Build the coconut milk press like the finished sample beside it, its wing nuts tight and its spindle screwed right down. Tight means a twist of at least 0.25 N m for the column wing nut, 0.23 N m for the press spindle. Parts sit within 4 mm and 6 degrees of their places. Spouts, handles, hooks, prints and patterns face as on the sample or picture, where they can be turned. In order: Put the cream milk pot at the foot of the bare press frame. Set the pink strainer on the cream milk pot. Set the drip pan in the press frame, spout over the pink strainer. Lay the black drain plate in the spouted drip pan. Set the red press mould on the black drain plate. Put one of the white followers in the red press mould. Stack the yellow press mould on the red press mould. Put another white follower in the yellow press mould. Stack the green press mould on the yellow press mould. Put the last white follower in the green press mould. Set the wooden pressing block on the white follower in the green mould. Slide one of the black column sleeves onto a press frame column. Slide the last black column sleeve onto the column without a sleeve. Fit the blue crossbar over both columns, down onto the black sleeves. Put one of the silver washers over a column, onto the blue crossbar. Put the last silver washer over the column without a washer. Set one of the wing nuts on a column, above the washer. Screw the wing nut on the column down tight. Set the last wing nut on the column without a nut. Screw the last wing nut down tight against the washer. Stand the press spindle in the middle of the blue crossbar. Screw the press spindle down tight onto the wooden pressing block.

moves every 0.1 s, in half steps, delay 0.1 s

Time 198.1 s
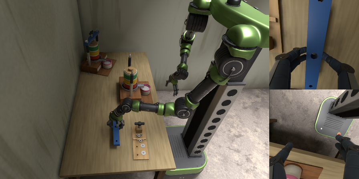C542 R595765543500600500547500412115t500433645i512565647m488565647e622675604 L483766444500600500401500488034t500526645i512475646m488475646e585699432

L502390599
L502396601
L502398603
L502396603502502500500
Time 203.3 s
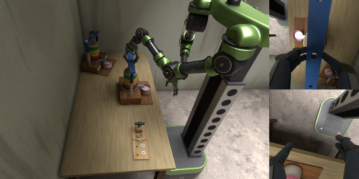C542 R595765543500600500547500412115t500433645i512565647m488565647e622675604 L505699547502600500401502490034t500526645i512475646m488475646e572671484

L502522498
L502510498
hold
hold
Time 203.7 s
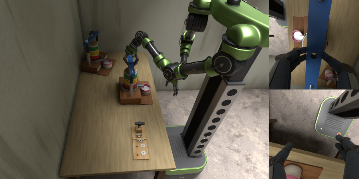C542 R595765543500600500547500412115t500433645i512565647m488565647e622675604 L505704547502600500401502490034t500526644i512475646m488475646e573672483

hold
L504498497t500480493i500514496m500517494
Lt500488498i500510498m500511498
Lt500505505i500489505m500493504
Lt500530506i500465504m500473505
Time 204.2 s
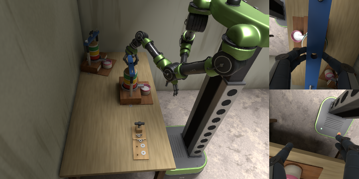C542 R595765543500600500547500412115t500433645i512565647m488565647e622675604 L505704547502600500401502490035t500526645i512475646m488475646e573672483

Lt500542502i500464502m500458501
Lt500538497i500465496m500466498
Li500478495m500477495
Lt500511496m500487496
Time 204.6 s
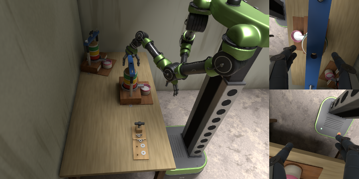C542 R595765543500600500547500412115t500433645i512565647m488565647e622675604 L505704547502600500401502490108t500564649i512439650m488439650e573672483

hold
L502494498t500499499i500503499m500502499
L502478498t500489500i500512500m500511500
L503456495t500488500m500511500
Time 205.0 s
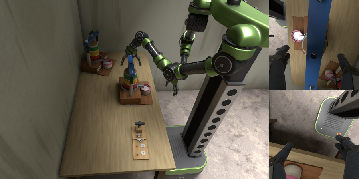C542 R595765543500600500547500412115t500433645i512565647m488565647e622675604 L505704547502600500401502490126t500573646i512427647m488428647e573672483

L504430479t500489499i500511499m500510499
L508414456498498500500t500490499i500511499m500510499
L512430419498494500500t500489500i500511500m500511500
L518460385498492500500t500488500i500512500m500512500
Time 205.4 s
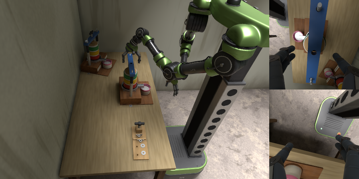C542 R595765543500600500547500412115t500433645i512565647m488565647e622675604 L505695544502600500401502490099t500559645i512443646m488443647e572671483

L520492364498490500500t500488497i500513496m500512497
L523512356498488500500t500488493i500512493m500512493
L525526355496488499500t500487486i500513485m500513486
L529536357496488499500t500488487i500512488m500512487
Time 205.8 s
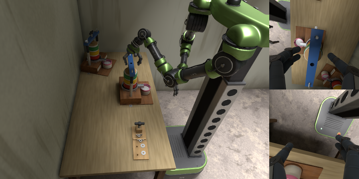C542 R595765543500600500547500412115t500433645i512565647m488565647e622675604 L507691526501600499401501485068t500543643i512459643m488458644e574680474

L530546361496490499500t500489491i500511492m500511491
L534556364498490500500t500494497i500505498m500505498
L535564370498490500500t500496497i500503498m500503498
L538570373498490500500t500496499i500504499m500504499
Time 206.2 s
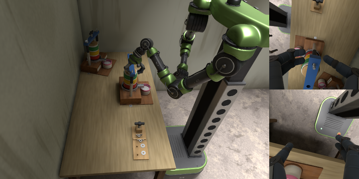C542 R595765543500600500547500412115t500433645i512565647m488565647e622675604 L512698503502600498402501479041t500530630i512472631m488472631e580691460

L539574377498490498500t500495498i500504499
L539578379498490498500t500490495i500508497m500508497
L540580381498490498500t500499500i500501500m500501500
L540584383496490499500t500494499i500505499m500505499
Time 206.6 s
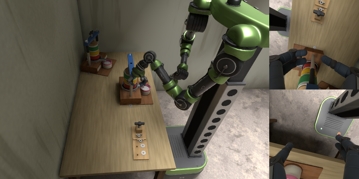C542 R595765543500600500547500412115t500433645i512565647m488565647e622675604 L517709484502600498404501474030t500523627i512477630m488476630e592700446

L540586385496490499500t500503503i500498502m500499502
L541588387496490499500
L539590387498488498500t500504502m500498501
L537590388498488498500
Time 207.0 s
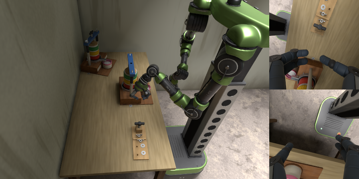C542 R595765543500600500547500412115t500433645i512565647m488565647e622675604 L523723465503600496405501468028t500523629i512478630m488478630e606704434

L533594388498486498500
L527596391498484498500
L523600392500482500500
L519600393501480504500
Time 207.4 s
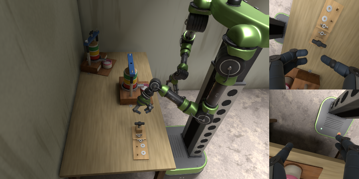C542 R595765543500600500547500412115t500433645i512565647m488565647e622675604 L528738447505600495408502461030t500524629i512477631m488477630e619705426

L515602394501478506500
L511604394503476506500
L508604395503474508500
L506602399505474507500
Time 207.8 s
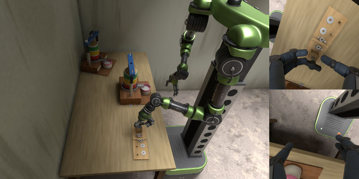C542 R595765543500600500547500412115t500433645i512565647m488565647e622675604 L531754431504600497413502451031t500524629i512477631m488477630e629704425

L505586414503478508500
L504568434503482506500
L503540459
L500520480
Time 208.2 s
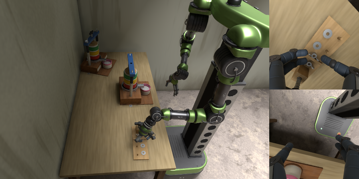C542 R595765543500600500547500412115t500433645i512565647m488565647e622675604 L531769416501600500420500440031t500524629i512477631m488477630e631704427

hold
hold
hold
hold
hold
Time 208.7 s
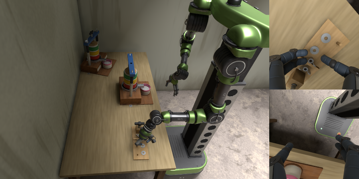C542 R595765543500600500547500412115t500433645i512565647m488565647e622675604 L531772414500600500421500438031t500524629i512477631m488477630e631704428

L500500498
hold
L498500500
L500500500
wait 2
L500514500
L500528500
L500542500
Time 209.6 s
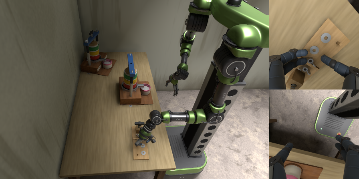C542 R595765543500600500547500412115t500433645i512565647m488565647e622675604 L531773414500600500421500438031t500524629i512477631m488477630e630704427

L500544498500498500500
L502540498
L502530498
L502518500
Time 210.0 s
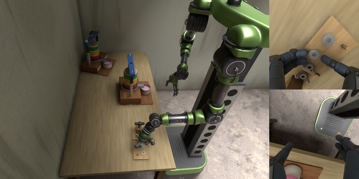C542 R595765543500600500547500412115t500433645i512565647m488565647e622675604 L531780414500600500422500438031t500524629i512477631m488477630e629704427

hold
L500504500
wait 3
Lt500496500i500505500m500505500
hold
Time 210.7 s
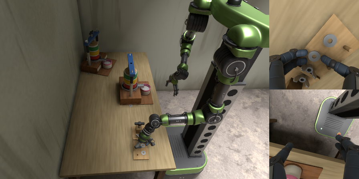C542 R595765543500600500547500412115t500433645i512565647m488565647e622675604 L531781414500600500422500438030t500524629i512477631m488477630e628704427

Lt500496500i500505500m500505500
Lt500496501i500505500m500505500
Lt500496501i500505500m500505500
Lt500498501i500505500m500501500
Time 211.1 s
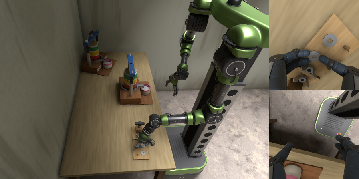C542 R595765543500600500547500412115t500433645i512565647m488565647e622675604 L531781414500600500422500438020t500520629i512482631m488482631e628704427

Lt500499499i500501499m500501499
Lt500497498i500502498m500502498
Lt500496497i500503497m500503498
Lt500496498i500503498
L502492500
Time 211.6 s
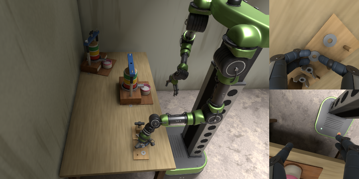C542 R595765543500600500547500412115t500433645i512565647m488565647e622675604 L531781414500600500422500438017t500518628i512484631m488483630e628704427

L502476500
L503452508502504500500
L504426524502512500500
L510408547502522500500
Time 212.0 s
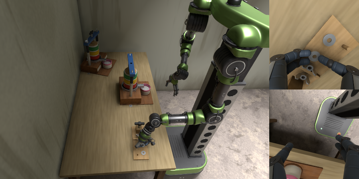C542 R595765543500600500547500412115t500433645i512565647m488565647e622675604 L531778414500600500422500438017t500518628i512484630m488483630e629704427

L515396571502532500500
L520394590502538502500
L520394602502544502500
L520398608502546502500
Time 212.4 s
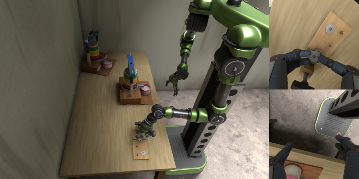C542 R595765543500600500547500412115t500433645i512565647m488565647e622675604 L533763424500600501413500450017t500518628i512485630m488483630e634703426

L514402613504546501500
L511406618504542501500
L510410622505540503500
L506412625503540504500
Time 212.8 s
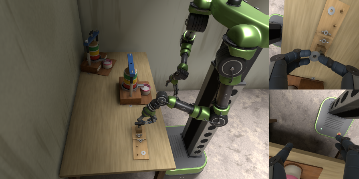C542 R595765543500600500547500412115t500433645i512565647m488565647e622675604 L535747442499600502404499473017t500518628i512485630m488483630e635703422

L502416626503538506500
L501418628503536504500
L497420629503534504500
L495420629501534504500
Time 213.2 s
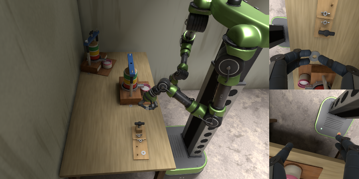C542 R595765543500600500547500412115t500433645i512565647m488565647e622675604 L536733462497600503400497493017t500518628i512485630m488483630e627704421

L493422629501532504500
L491422630500530502500
L489424630500530500500
L487424630500528500500
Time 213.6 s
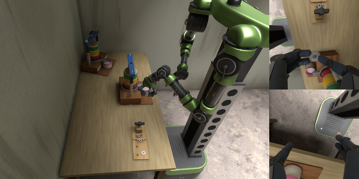C542 R595765543500600500547500412115t500433645i512565647m488565647e622675604 L535721482495600503401495511017t500518628i512485630m488483630e614705429

L485426631500528500500
L481430631500526498500t500496498i500501500m500503499
L475436633498524498500
L470444636498522498500
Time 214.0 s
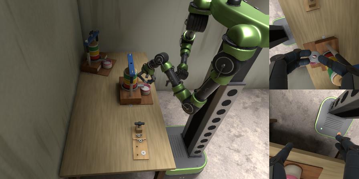C542 R595765543500600500547500412115t500433645i512565647m488565647e622675604 L532709504496600503404495527017t500518628i512485630m488483630e601702444

L464452637500522498500
L460458637500522498500
L456464638500522500500
L452470639500520500500
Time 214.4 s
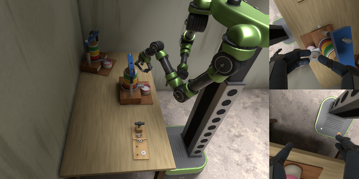C542 R595765543500600500547500412115t500433645i512565647m488565647e622675604 L526702526498600502408497538017t500518628i512484631m488483631e589694462

L450474639500518500500
L446478638500518498500
L446482638500518498500
L443484636500518500500
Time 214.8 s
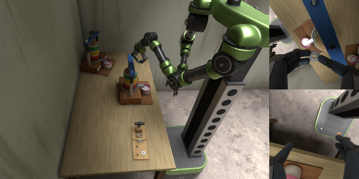C542 R595765543500600500547500412115t500433645i512565647m488565647e622675604 L518697548499600501412499548017t500518628i512484631m488483631e580681477

L443488636500518500500
L447490623502516500500
L457492599502512500500
L471494566502508502500
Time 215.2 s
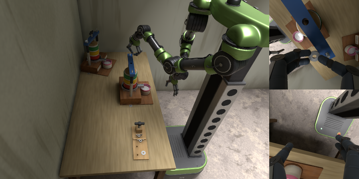C542 R595765543500600500547500412115t500433645i512565647m488565647e622675604 L509695570500600499418501557017t500518628i512484631m488483631e571661492

L486496535
L496498513502502502500
hold
hold
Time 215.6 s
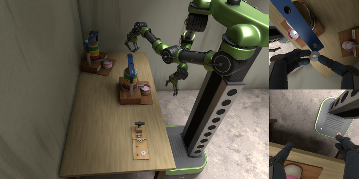C542 R595765543500600500547500412115t500433645i512565647m488565647e621675604 L505695579500600500420500560017t500518628i512484631m488483631e568649498

hold
L491502485
L483506475
L483510471
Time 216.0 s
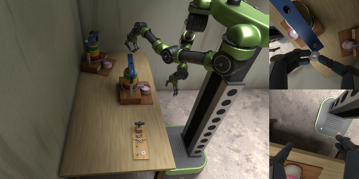C542 R595765543500600500547500412115t500433645i512565647m488565647e622675604 L505695579500600500420500560017t500518628i512484631m488483631e568650497

L488516476
L493516485
L499516492
L501520496
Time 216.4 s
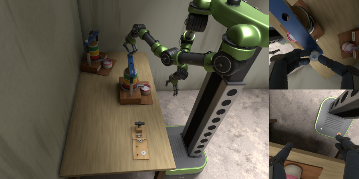C542 R595765543500600500547500412115t500433645i512565647m488565647e622675604 L502697575500600500420500560017t500518628i512484631m488483631e567652495

L504522497
L502522498
L502520498t500497499m500505498
L502514498
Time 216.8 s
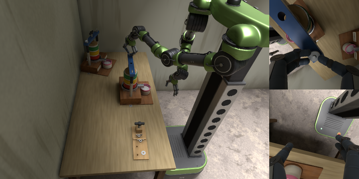C542 R595765543500600500547500412115t500433645i512565647m488565647e622675604 L502701575500600500420500560017t500517628i512484631m488483631e567653495

hold
hold
hold
hold
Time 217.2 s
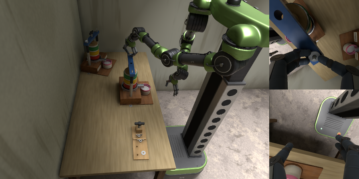C542 R595765543500600500547500412115t500433645i512565647m488565647e622675604 L502703575500600500420500560017t500517628i512484631m488483631e567653495

Lt500499499i500501500m500503499
L502498498500498500500t500501500i500501500m500501500
Lt500502500i500498500m500498500
L502492498t500503500i500497500m500497500
L504478497500500500500t500504500i500495500m500495500
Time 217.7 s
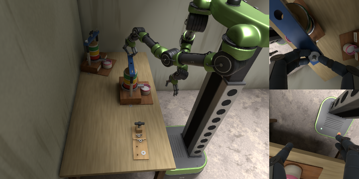C542 R595765543500600500547500412115t500433645i512565647m488565647e622675604 L502703575500600500419500559019t500519628i512483631m488482631e567653495

L504458491t500506501i500493500m500494500
L505442462502496500500
L509434425502488498500
L511444390502478498500
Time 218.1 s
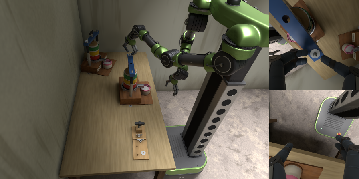C542 R595765543500600500547500412115t500433645i512565647m488565647e622675604 L502697573500600501419500558031t500524629i512477631m488476631e567654494

L513458368501474496500
L513476355501470496500
L514486351501470494500
L515496349501470494500
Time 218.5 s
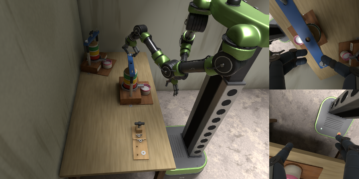C542 R595765543500600500547500412115t500433645i512565647m488565647e622675604 L503690553502600502411500546032t500525629i512476631m488476631e569668485

L516504351499470496500
L518512350499470496500
L518520352499468496500
L518530354500468498500
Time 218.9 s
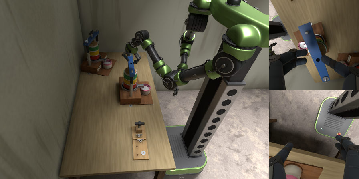C542 R595765543500600500547500412115t500433645i512565647m488565647e622675604 L505691529503600504405502531032t500525629i512476631m488475631e572680472

L519538356498470498500
L519548358498470500500
L522554362498470500500
L523560366498470500500
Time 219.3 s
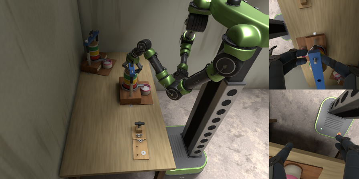C542 R595765543500600500547500412115t500433645i512565647m488565647e622675604 L508697507503600504401502515032t500525629i512476631m488475631e577690459

L525564367498470500500
L526568371498468500500
L526572373498468500500
L527576377498468500500
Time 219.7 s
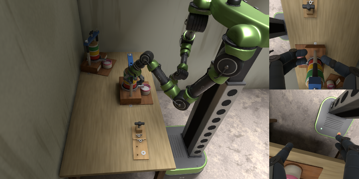C542 R595765543500600500547500412115t500433645i512565647m488565647e622675604 L511708486502600504400502498032t500525629i512476631m488475631e587698447

L527578377496468501500
L527582381496466501500
L529584381498466502500
L530586383498466500500
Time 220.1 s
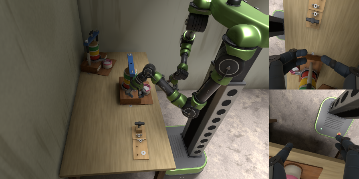C542 R595765543500600500547500412115t500433645i512565647m488565647e622675604 L515720467501600503402502479032t500525629i512476631m488475631e599703436

L532586384498466500500
L530588385498464500500
L530588385498464500500
L530588385498464500500
